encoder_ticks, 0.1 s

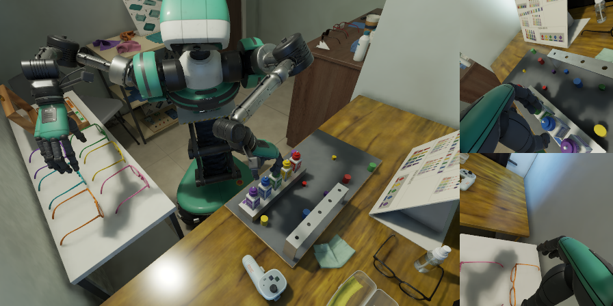R joints 56 119 -20 119 110 -63 19, 443 -398 277, 0 0 -100, 100 0 0, 96, tips 15 -12 123, 21 106 124, 4 106 125, -13 107 122, -28 104 102. L joints 135 11 -120 76 108 -109 152, 558 112 160, -1 -1 -100, 17 -99 1, 42, tips 15 -18 124, 23 -75 126, 7 -75 125, -9 -40 66, -22 -40 59. Torso joints 136. Base. Camera 987 -66 706, -70 12 -70, 22 97 -5
2685,3403,1819,3407,3297,1331,2259,96,15,-12,123,21,106,124,4,106,125,-13,107,122,-28,104,102,3580,2174,682,2917,3276,805,3781,42,15,-18,124,23,-75,126,7,-75,125,-9,-40,66,-22,-40,59,136,0,0,2048

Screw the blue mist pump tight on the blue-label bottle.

2685,3403,1819,3407,3297,1331,2259,96,15,-12,123,21,106,124,4,106,125,-13,107,122,-28,104,102,3577,2174,681,2920,3274,809,3782,41,15,-18,124,23,-74,126,7,-74,125,-9,-40,66,-22,-40,59,136,0,0,2048
